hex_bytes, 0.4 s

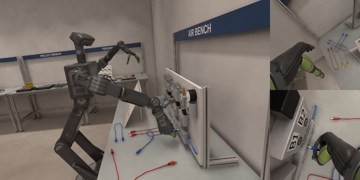R 175 485 832, 50 69 52, 1 59 -81, 2, tips 14 34 107, 18 56 109, 7 45 63, -10 43 56, -22 42 51. L -36 142 1676, -1 100 -1, -100 -1 -2, 96, tips 15 12 123, 21 -106 124, 4 -106 125, -13 -107 122, -28 -104 102. Base. Camera 554, -3 25 97, 99 11 0

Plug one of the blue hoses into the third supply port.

7C78047EC800800800FFF8008008008008008008008008008008008008008008007FF7FB802800800800000800800800800800800800800800800800800800800800800800800
